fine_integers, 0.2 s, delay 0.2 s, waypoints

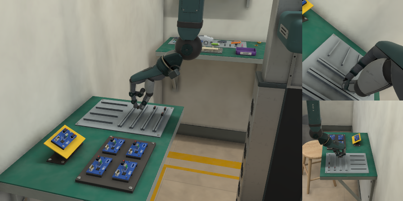R 82 -493 48, 7 -15 -99, -9 -99 14, 0, tips 15 37 125, 16 55 126, 7 44 71. Base. Camera 860 -263 427, -89 -22 -41, -24 97 0
8193,-49312,4762,29934,-1228,1191,0,1477,3728,12471,1609,5538,12556,657,4386,7133,0,0,0

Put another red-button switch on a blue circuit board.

8248,-49338,4850,29929,-1184,1240,0,1489,3964,12476,1663,5257,12590,654,4384,7119,11064,-2,-14
